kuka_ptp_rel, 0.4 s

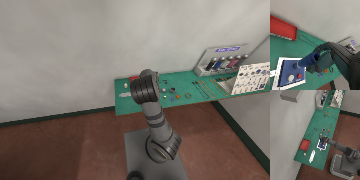R joints -39 32 -55 114 20 16 17, 513 -111 967, -1 0 -100, 77 -63 0, 49, tips 12 9 104, 20 70 106, 5 71 106. Torso joints 591. Base. Camera 14 145 1557, 62 -12 -78, -18 -98 0

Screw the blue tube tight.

PTP_REL {A1 33.94, A2 -9.22, A3 33.44, A4 1.10, A5 3.78, A6 -4.11, A7 -30.94}
GRIP(49.4)
